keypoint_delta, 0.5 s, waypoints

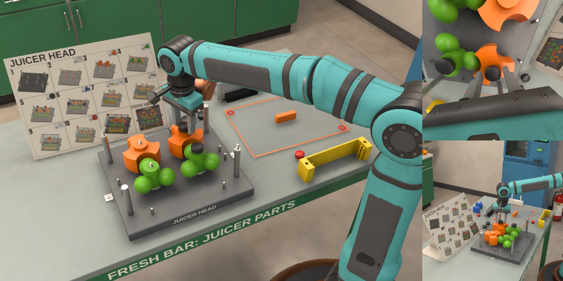R -84 762 880, 0 100 0, -74 0 67, 45. Base. Camera 884, -1 68 73, 100 1 0

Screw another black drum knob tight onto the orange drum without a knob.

R505459517507500499492500502 B500500500
